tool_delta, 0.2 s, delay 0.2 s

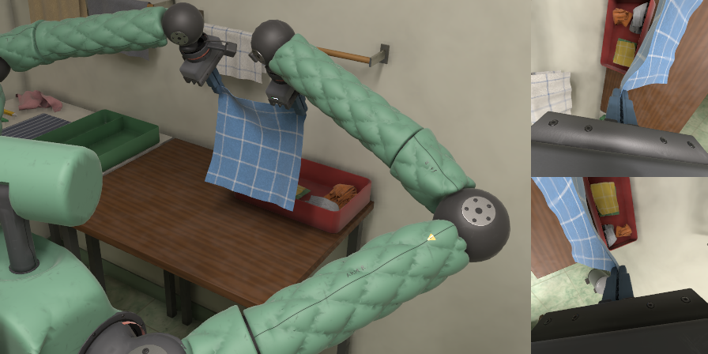R 86 513 1248, 31 83 46, 46 -55 69, 2. L -105 515 1375, 30 84 45, -47 54 -69, 2. Camera 903, 1 48 88, 100 -2 0

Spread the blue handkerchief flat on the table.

R483454498526500500501 L517545498476500500501
